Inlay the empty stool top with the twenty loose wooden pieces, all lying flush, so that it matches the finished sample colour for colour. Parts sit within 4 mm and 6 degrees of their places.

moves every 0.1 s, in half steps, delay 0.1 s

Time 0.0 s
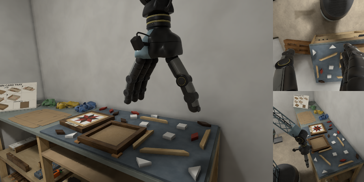C510 R512528349500600500425500566152t500408676i530590678m500590678r470590678e431384313

hold
B504500504
B515500514
B529501528
R503502508 B542502541
R500502509 B553502551
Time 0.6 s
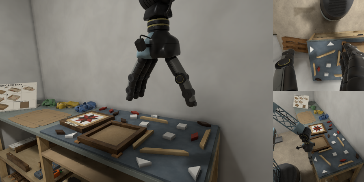C510 R514528363500600500421500561152t500408676i530590678m500590678r470590678e434384319

B560503556
B563503560
B562503560
B557503555
B548502547
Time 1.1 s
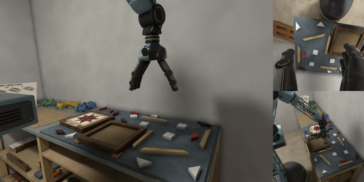C510 R515528418500600499410500544152t500408676i530590678m500590678r470590678e445384358

B536501534
R500498494 B522501521
R501498493
hold
hold
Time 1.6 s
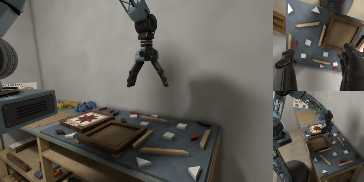C510 R511528441500600499407500536152t500408676i530590678m500590678r470590678e448384380

hold
hold
hold
hold
hold
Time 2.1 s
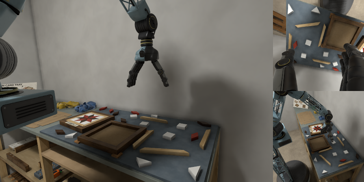C510 R511528441500600499407500536152t500408676i530590678m500590678r470590678e448384379

hold
Ri500501499r500501499
Ri500509496r500509496
Ri500517491r500517491
Ri500527485r500527485
Ri500521487r500521487
Ri500516489r500516489
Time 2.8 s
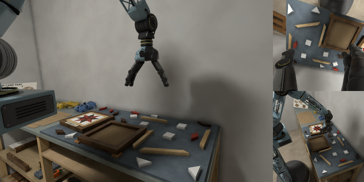C510 R511528441500600499407500536152t500408676i530607670m500590678r470607670e448384379

Ri500509492r500509492
hold
hold
R507506498t500503500m500498500
R516514498500502500500t500506500m500494500
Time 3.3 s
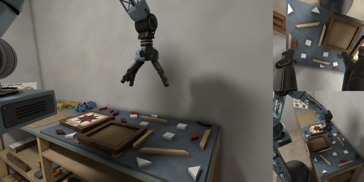C510 R511528441500600499407500536152t500407676i530624657m500590678r470624657e448384379

R530526498t500509500m500491500
R541538498501504501500t500510500m500490500
R548544496500504503500t500510499m500490499
R551546496500504503500t500509499m500490499
R552548497501504501500t500507500m500490500
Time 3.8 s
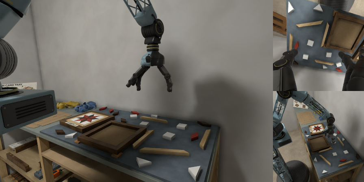C510 R520535440499600500408499538134t500420676i530624657m500577678r470624657e456390381

R554548496503506500500t500506500m500489500
R555548494503506500500t500506500m500489500
R552548494501504501500t500507500m500488500
R551548496501504501500t500508500m500489500
R552546497501504501500t500508499m500489500
